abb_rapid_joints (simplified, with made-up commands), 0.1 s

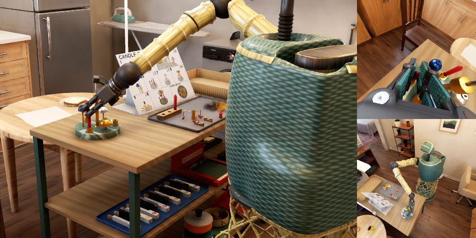R joints 116 3 58 102 52 34 88, 746 300 120, 54 50 -68, 67 -74 0, 13. Torso joints 587. Base. Camera -852 1111 708, 74 -59 -33, -62 -79 2
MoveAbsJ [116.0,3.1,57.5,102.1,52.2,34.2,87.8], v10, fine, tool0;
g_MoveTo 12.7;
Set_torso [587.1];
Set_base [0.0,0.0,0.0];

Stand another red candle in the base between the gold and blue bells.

MoveAbsJ [115.1,3.0,57.3,101.9,51.2,34.5,88.2], v80, fine, tool0;
g_MoveTo 0.0;
Set_base [0.1,0.0,0.0];
